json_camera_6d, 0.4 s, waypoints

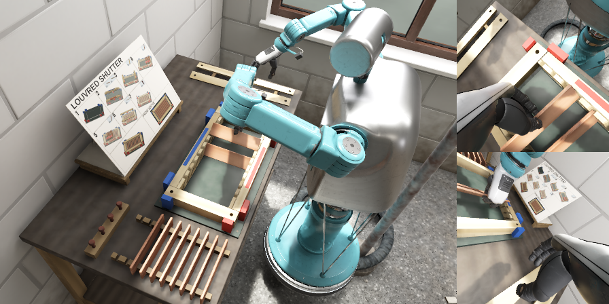R 140 -311 1483, -7 65 76, -99 7 -15, 49, tips 15 14 124, 21 79 126, 4 79 125. L 32 -77 1338, -32 94 13, -23 5 -97, 2, tips 14 -40 125, 20 -56 125, 4 -57 125. Base. Camera 1040, 7 -65 -76
{"right": {"position": [0.140, -0.311, 1.483], "rotation": [0.153, 0.758, -0.634, -0.986, 0.074, -0.150], "gripper": 0.049, "thumb": [0.015, 0.014, 0.124], "index": [0.021, 0.079, 0.126], "middle": [0.004, 0.079, 0.125]}, "left": {"position": [0.032, -0.077, 1.338], "rotation": [0.920, 0.338, -0.197, -0.228, 0.054, -0.972], "gripper": 0.002, "thumb": [0.014, -0.040, 0.125], "index": [0.020, -0.056, 0.125], "middle": [0.004, -0.057, 0.125]}, "base": [0.000, 0.000, 0.000]}

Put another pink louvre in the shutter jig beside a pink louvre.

{"right": {"position": [0.140, -0.311, 1.484], "rotation": [0.155, 0.759, -0.632, -0.986, 0.077, -0.149], "gripper": 0.050, "thumb": [0.016, 0.014, 0.124], "index": [0.021, 0.078, 0.126], "middle": [0.004, 0.079, 0.125]}, "left": {"position": [0.021, -0.047, 1.342], "rotation": [0.920, 0.338, -0.197, -0.228, 0.053, -0.972], "gripper": 0.000, "thumb": [0.015, -0.056, 0.119], "index": [0.020, -0.046, 0.122], "middle": [0.004, -0.051, 0.123]}, "base": [0.000, 0.000, 0.000]}
